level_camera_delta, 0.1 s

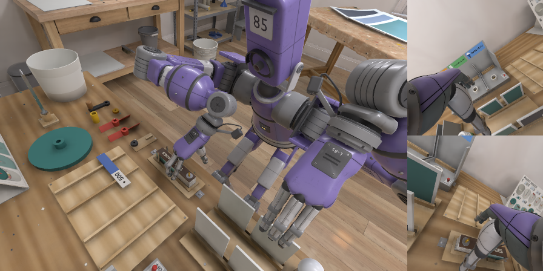R -9 546 403, 0 100 0, -86 0 -51, 96, tips 15 -12 123, 23 103 125, 7 106 125, -10 40 66. L 163 333 179, 0 100 0, 69 0 72, 96, tips 15 12 123, 21 -106 124, 4 -106 125, -13 -107 122. Base. Camera 632, 5 71 71, 100 -7 0

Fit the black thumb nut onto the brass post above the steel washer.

R486500511500498500491t500511501i500493500m500491500r500500499 L500500500 B500500500
